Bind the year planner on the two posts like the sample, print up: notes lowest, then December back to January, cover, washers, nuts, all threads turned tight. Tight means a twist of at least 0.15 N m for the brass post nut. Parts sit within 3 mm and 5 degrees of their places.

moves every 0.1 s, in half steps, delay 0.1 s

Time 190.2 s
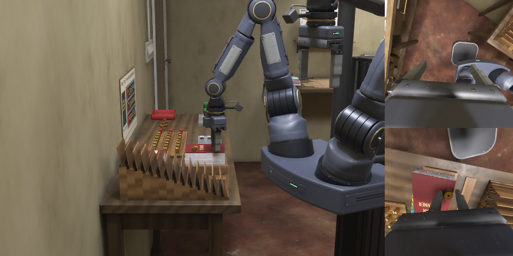C515 R519636672500600500536500407032e557510664 L572550524500600500463500593110e639511559

R502500502500380500500e503500564
R502500502500382500500
R500498500500380500500
R500498500498380500500
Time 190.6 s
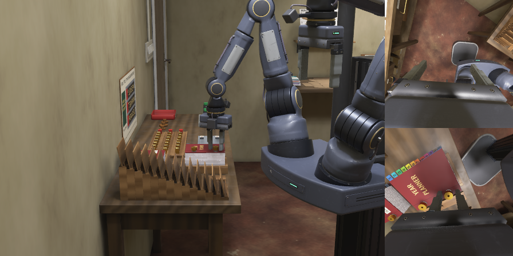C515 R519636672500600500595500470032e557510675 L572550524500600500463500593110e639511559

R502498500498384500500
R502500502500380502500
R502500502500380502500
R502500500500382500500
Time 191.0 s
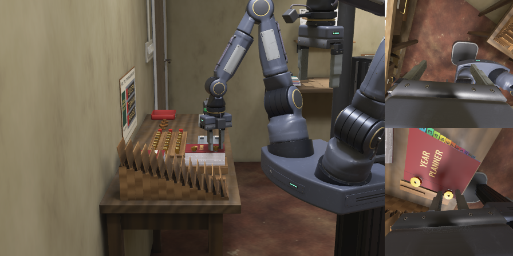C515 R519636672500600500584500554032e558510683 L572550524500600500463500593110e639511559

R502498500500380500500
R502498502500380500500
R502500502500382500500
R500500500500382500500
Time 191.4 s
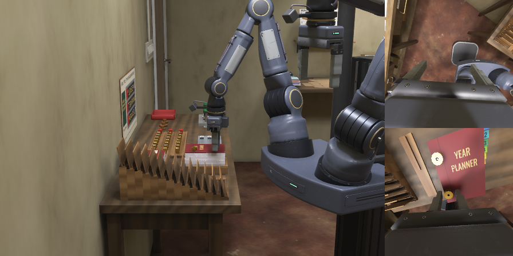C515 R519636672500600500512500599032e558511687 L572550524500600500463500593110e639511559

R500498500500378500500
R502498502500380500500
R502500502500380500500
R502500500500382500500
